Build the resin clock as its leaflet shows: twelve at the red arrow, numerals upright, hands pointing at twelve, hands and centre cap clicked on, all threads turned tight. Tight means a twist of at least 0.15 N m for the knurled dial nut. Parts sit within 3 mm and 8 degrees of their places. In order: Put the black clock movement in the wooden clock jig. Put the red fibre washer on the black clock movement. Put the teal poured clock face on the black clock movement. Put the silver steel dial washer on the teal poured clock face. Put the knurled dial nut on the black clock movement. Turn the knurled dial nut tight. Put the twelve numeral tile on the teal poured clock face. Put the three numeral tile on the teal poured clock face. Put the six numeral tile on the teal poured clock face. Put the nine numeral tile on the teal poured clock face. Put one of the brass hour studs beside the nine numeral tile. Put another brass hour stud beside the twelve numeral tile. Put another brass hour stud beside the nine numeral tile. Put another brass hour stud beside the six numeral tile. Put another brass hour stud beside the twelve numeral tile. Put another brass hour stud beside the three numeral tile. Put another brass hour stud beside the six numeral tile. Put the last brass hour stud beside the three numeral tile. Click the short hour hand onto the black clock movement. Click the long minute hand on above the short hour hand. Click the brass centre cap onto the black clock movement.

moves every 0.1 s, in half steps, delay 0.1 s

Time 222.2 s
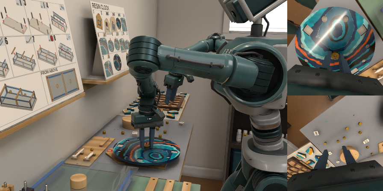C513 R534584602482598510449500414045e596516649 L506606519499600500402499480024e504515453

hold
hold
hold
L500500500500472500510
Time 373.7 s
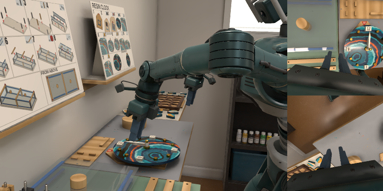C513 R557584596483598510450500414024e618519644 L496580475477597512546501589023e546509406

done
